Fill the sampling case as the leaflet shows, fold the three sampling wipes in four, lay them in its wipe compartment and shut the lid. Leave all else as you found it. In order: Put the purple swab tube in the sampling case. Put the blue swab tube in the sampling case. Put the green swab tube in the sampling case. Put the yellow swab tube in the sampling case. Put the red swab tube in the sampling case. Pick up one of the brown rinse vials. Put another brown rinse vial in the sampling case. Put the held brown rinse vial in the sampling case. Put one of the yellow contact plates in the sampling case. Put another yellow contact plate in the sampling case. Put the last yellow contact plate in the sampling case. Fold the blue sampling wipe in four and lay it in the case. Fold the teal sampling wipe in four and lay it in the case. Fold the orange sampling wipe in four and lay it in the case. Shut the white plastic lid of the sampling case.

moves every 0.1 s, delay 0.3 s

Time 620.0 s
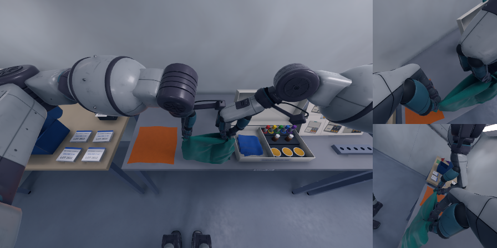C550 R539599321500600500402500518000t524551653i536565655m506560654e663545264 L500601322500597476499476403000t517450653i529439654m507438656e386553325 E500550

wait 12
R500502501 L500502501
R500505502 L500504502
R500509504 L499509504
R499513506 L498513507501500501500
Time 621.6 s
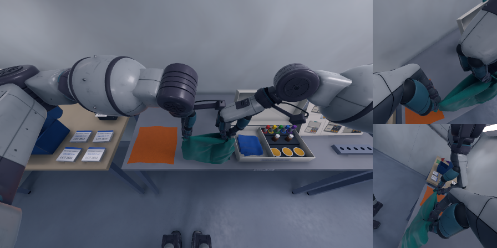C550 R539599321500600500402500518000t524551653i536565655m506560654e663545264 L500601322500597476499476403000t517450653i529439654m507438656e386553325 E500550

R498518507 L498516509
R499520508 L498518510501500500500
R499520508 L498519511502500500500
R499520508 L498518512503500500500
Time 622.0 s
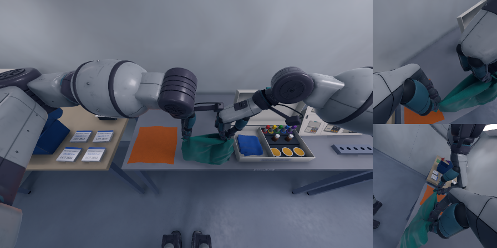C550 R539604323500600500402500518000t524551653i536565655m506560654e662547266 L500606324499597477500477403000t517450653i529439654m507438656e385556324 E500550

R499519509 L499517513e497505496
R499519511 L498517514502500500500e497504497
R499518514e496504508 L499515515503500500500e497505497
R499518514e496504509 L499516516503499500500e497508497
